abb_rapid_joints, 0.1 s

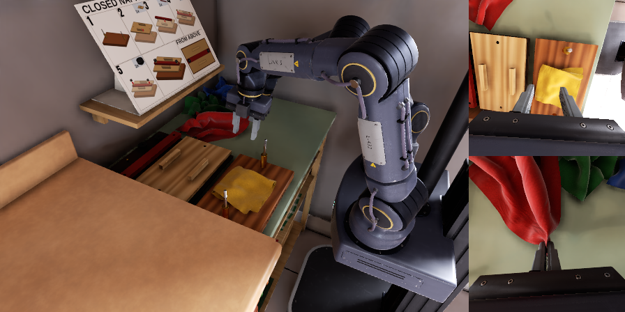R joints -44 57 -65 93 47 43 -48, 572 -190 50, 30 1 -96, 26 -96 7, 2. L joints -20 21 1 93 -20 69 -62, 461 120 197, 9 -5 -99, -100 -1 -9, 45. Torso joints 437. Base. Camera 161 797 680, 35 -71 -61, -89 -45 1
T_ROB_R: MoveAbsJ [-44.0,56.9,-65.4,92.5,47.3,43.2,-48.3], vmax, fine, tool0;
T_ROB_R: g_MoveTo 2.3;
T_ROB_L: MoveAbsJ [-20.1,20.5,1.4,92.9,-20.1,69.0,-61.6], vmax, fine, tool0;
T_ROB_L: g_MoveTo 45.3;
Set_torso [437.4];
Set_base [0.0,0.0,0.0];

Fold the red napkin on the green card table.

T_ROB_R: MoveAbsJ [-45.6,52.7,-66.7,98.1,43.5,43.4,-52.8], vmax, fine, tool0;
T_ROB_R: g_MoveTo 4.7;
Set_base [-0.1,0.0,0.0];
